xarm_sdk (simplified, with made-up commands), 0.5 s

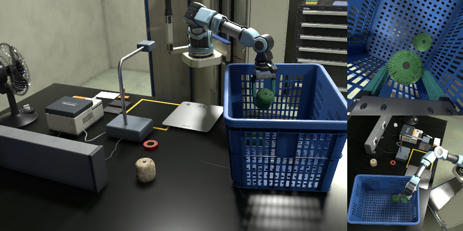R 823 -136 167, 13 0 -99, -16 -99 -2, 71. Camera 2062 -988 841, -84 30 -45, 35 93 -5
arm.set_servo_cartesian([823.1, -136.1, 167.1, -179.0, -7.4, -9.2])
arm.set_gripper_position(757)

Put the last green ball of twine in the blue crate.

arm.set_servo_cartesian([832.3, -126.8, 67.3, -178.4, -3.5, -9.0])
arm.set_gripper_position(654)
